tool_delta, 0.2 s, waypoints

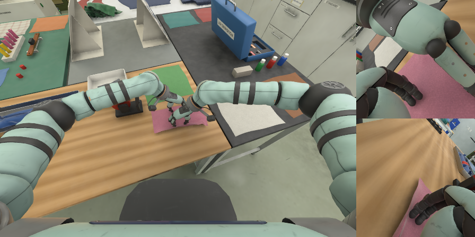R 8 518 285, -2 100 0, -99 -2 -15, 34, tips 13 16 104, 18 62 105, 4 62 105. L -6 518 358, 2 100 0, -99 2 -15, 34, tips 13 -16 104, 18 -62 106, 3 -63 105. Base. Head 0 52. Camera 1351, 0 86 52, 100 0 0

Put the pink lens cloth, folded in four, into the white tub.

R500500501500500500490t500505500i500495500m500495500 L500500501500500500490t500495500i500506499m500504500 B500500500
